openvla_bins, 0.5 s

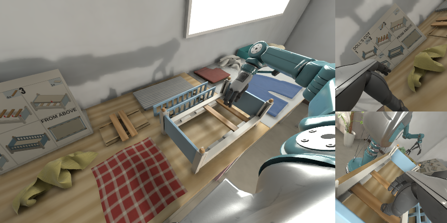R 306 -44 618, 3 73 69, -82 41 -40, 39, tips 15 20 124, 21 74 126, 4 74 125. L -473 233 307, 0 70 72, 58 58 -57, 96, tips 15 12 123, 21 -106 124, 4 -106 125. Base. Head -35 46. Camera 1303, 0 -70 -72

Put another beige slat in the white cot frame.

111 112 102 135 123 132 103 128 128 128 128 128 128 128 128 128 128 128 128 128 128 128 255 128 128 128 128 128 128 128 128 128 128 128 128 128 128
